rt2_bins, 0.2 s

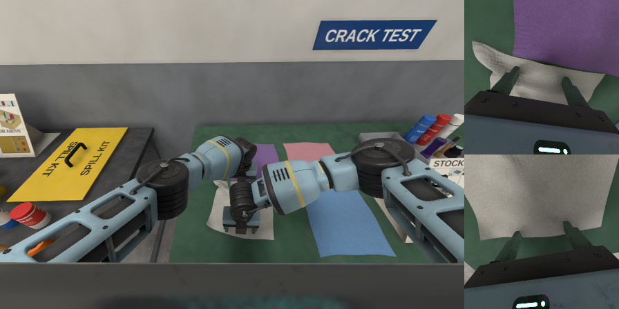R 335 -28 22, 1 0 -100, -5 -100 0, 84. L 524 -35 17, 0 2 -100, -5 -100 -2, 85. Base. Head 0 46. Camera 97 0 641, 70 0 -72, 0 -100 0

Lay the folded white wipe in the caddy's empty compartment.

0 128 128 123 128 128 128 61 128 128 125 128 128 128 58 128 128 128 128 128
